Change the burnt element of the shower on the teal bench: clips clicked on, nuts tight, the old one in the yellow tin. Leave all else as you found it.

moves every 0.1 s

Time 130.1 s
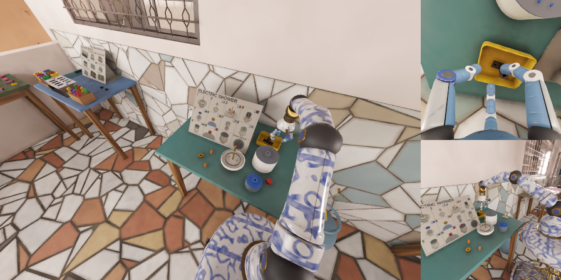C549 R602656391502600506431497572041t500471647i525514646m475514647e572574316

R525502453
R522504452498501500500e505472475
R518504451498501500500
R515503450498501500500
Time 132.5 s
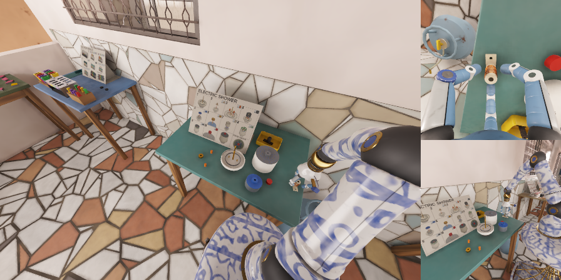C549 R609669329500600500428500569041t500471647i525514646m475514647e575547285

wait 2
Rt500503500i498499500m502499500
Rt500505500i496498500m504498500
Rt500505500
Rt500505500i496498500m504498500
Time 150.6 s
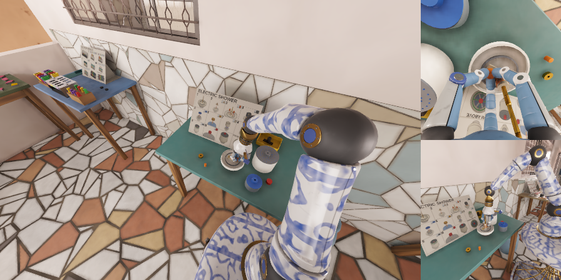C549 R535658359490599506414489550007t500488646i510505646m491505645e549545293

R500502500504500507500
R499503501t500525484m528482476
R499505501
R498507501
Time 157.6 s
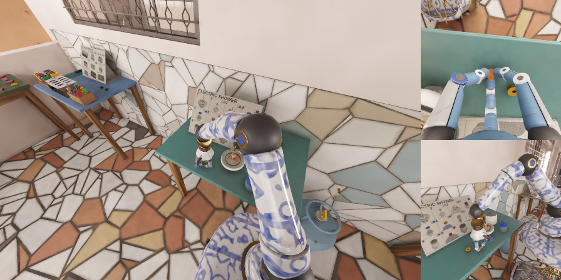C549 R491673360500600500443500582007t500488646i510506646m490506646e523558306

R500494500500501500500
R501488500500502500500
R503481500500505500500
R506475500500509500500
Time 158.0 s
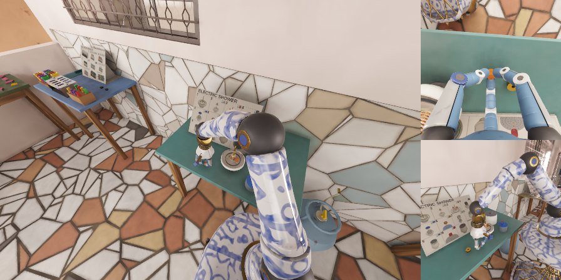C549 R492668360500600500446500584007t500489646i510506646m490505646e524556304

R514467502500513500500
R523464504499515500500
R533465505499517500500
R539469506500518499500
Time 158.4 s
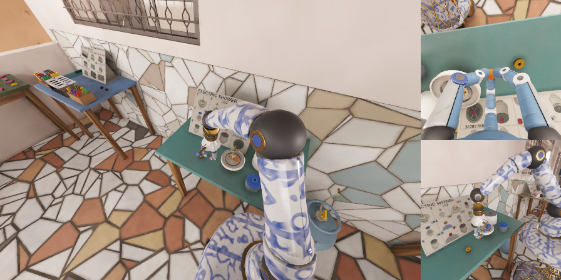C549 R501654361499600500465500594007t500489646i510506646m490505646e529549297

R541473506500518499500
R541477507499517500500
R538485506499515500500
R533495505500512499500
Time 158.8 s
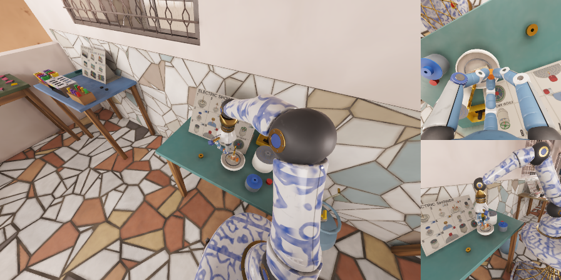C549 R518644364499600500490500599007t500489646i510506646m490505646e535545293

R521510503500509499500
R511522502500507500500
R503525501
R501521500500501500500
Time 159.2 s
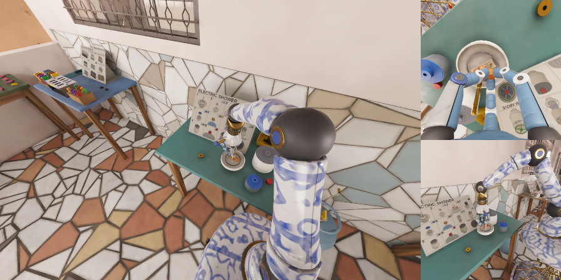C549 R524651365500600500500500600007t500489646i510506646m490505646e537547296

R500512499
hold
hold
hold
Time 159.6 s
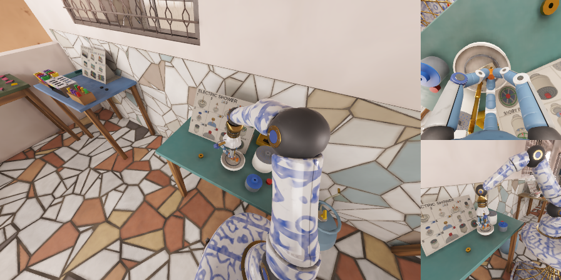C549 R524654364500600500500500600007t500489646i510506646m490505646e537548297

R500500501
R500501501
R501502500i481487486m520490487
R501502500
R500503500
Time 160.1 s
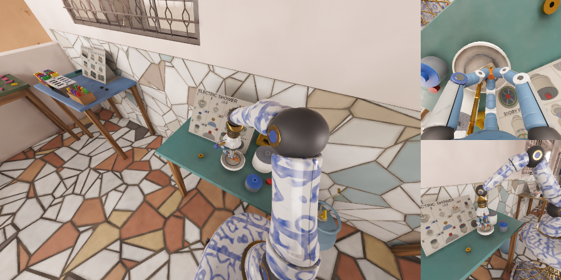C549 R525655365500600500500500600007t500489646i511506646m490506646e537548298

R500503500
R500503500500500499500
R500503500499500498500
R499503500498500497500
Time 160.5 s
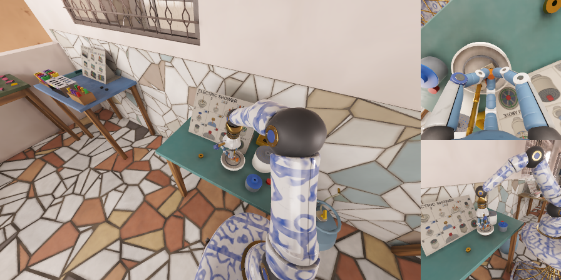C549 R525656365501600499500501600007t500489646i511506646m490506646e536549299

R500503500498500496500
hold
R500500500
R500500500
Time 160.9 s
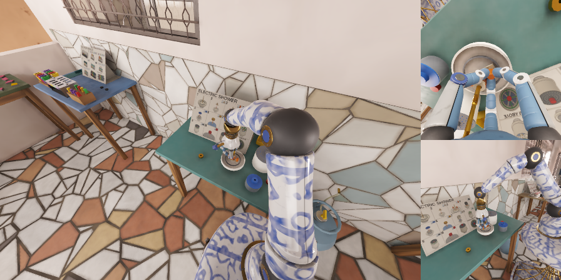C549 R525657365504600498500502600007t500489646i511506646m490506646e534550300

hold
hold
hold
R500501500498500497500t500522487i472484478m527485479
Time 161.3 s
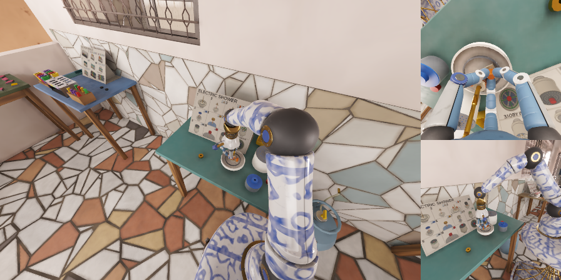C549 R525657365505600497500503600007t500489646i511506646m490506646e534550300

R500501500497500494500t500525483i468482473m530483474
R500502500496500493500
R500502500497500494500i468482472m530483474
R501504500498500496500
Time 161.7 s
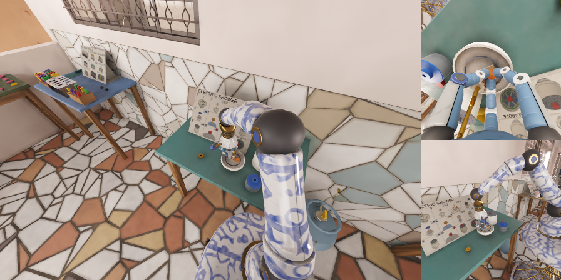C549 R524658365514599492501508600006t500489646i511506646m491506646e531552302

R502506499
R502507499
R502508499
R502509499
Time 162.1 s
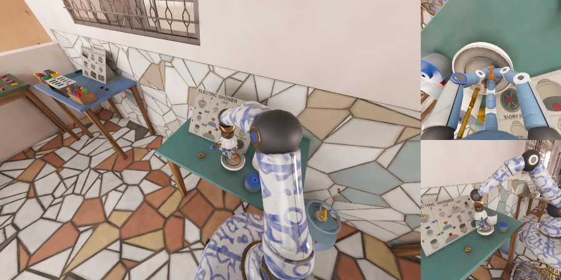C549 R524659365514599493501507600006t500489645i510506645m491506646e530553303

R502509499i469482475m530482474
R502510499
hold
hold
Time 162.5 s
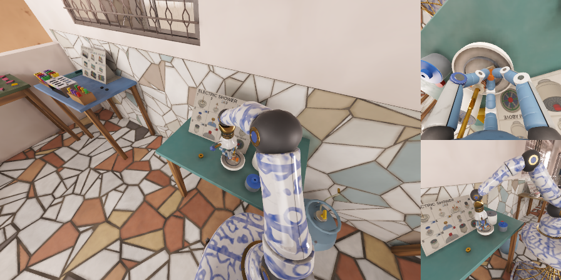C549 R524659365514599493501507600006t500489645i510505645m490505646e530553303

hold
R501506500
R501502500
R501500500
R501498499
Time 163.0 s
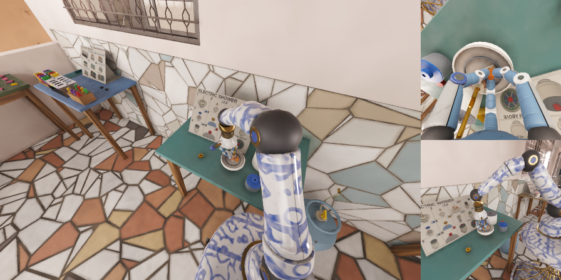C549 R524658365514599492501508600006t500489645i510506645m491505646e530553303

R501496499
R501495500
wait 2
R501497500t500513493i482490489m517490489
R500499500t500500499i499500500m501500500
Rt500499500i501500500m499500500
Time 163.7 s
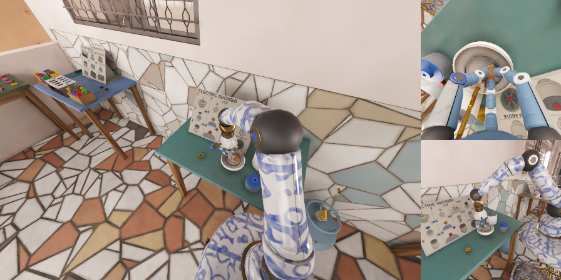C549 R524658365514599492501508600010t500487646i512506646m490506647e530553303

Rt500499500i501501500m499501500
R501499499t500499499i501501499m499501499
R501498499t500498499i501501499m498501499
R500494500t500491500i507504500m492505500
R500488500t500486501i513508500m487507500
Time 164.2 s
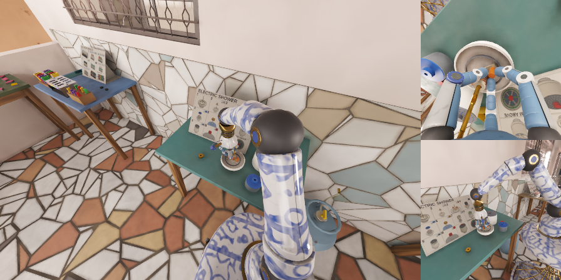C549 R525657365514599492501508600017t500483645i515508646m486508646e530552302

R500483500t500482501i516510500m484509500
R500480499500499500500t500482500i516509500m483510500
R501480498500495500500t500482500i515509500m483510500
R503480496500491501500t500482500i515509500m483510500
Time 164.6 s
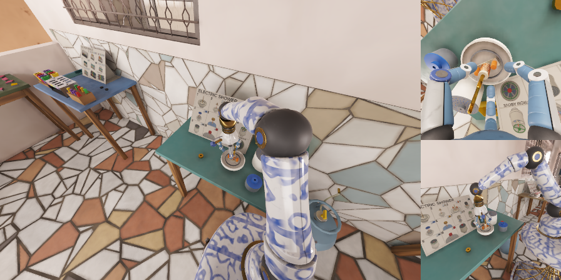C549 R525649364514599493497508600061t500460646i533519646m467519646e532549298

R508485491500488502500t500483500i515509500m484509500
R512491487500485502500t500489500
R513497485501484502500
R514502484501485502500
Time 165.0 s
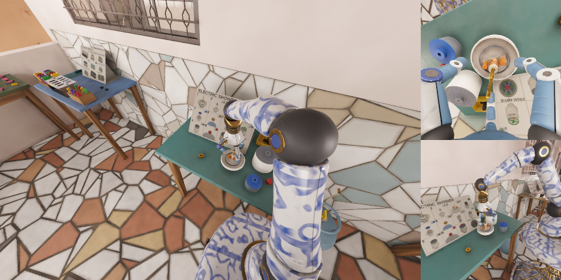C549 R529645360513599497476506597094t500444646i548528646m452528646e535544292

R514504484500485502500
R514505484500485502500
R513506484500485502500
R513506484500485502500
